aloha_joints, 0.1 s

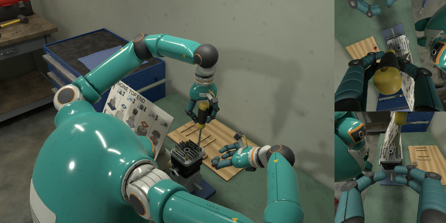R joints 11 106 3 121 -21 62 -169, 319 -217 288, -7 83 -56, 100 7 -1, 16, tips 0 -17 129, 12 16 130, -12 16 131. L joints 128 24 -65 84 -65 101 -110, 340 -109 373, 1 0 -100, -92 38 -1, 17, tips 0 18 145, 12 -19 147, -12 -13 144. Torso joints 467. Base. Camera -285 -659 1017, 52 61 -60, 76 -65 0
[2.240, 0.415, -1.137, 1.459, -1.139, 1.769, -1.917, 0.13, 0.000, 0.018, 0.145, 0.012, -0.019, 0.147, -0.012, -0.013, 0.144, 0.183, 1.853, 0.053, 2.107, -0.362, 1.081, -2.941, 0.12, 0.000, -0.017, 0.129, 0.012, 0.016, 0.130, -0.012, 0.016, 0.131, 0.467, 0.000, 0.000, 0.000]

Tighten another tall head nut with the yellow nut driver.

[2.249, 0.413, -1.133, 1.462, -1.144, 1.771, -2.397, 0.02, 0.000, -0.002, 0.135, 0.012, 0.002, 0.138, -0.012, -0.002, 0.140, 0.132, 1.833, 0.130, 2.106, -0.382, 1.092, -2.916, 0.12, 0.000, -0.018, 0.129, 0.012, 0.016, 0.130, -0.012, 0.016, 0.130, 0.465, 0.000, 0.000, 0.000]
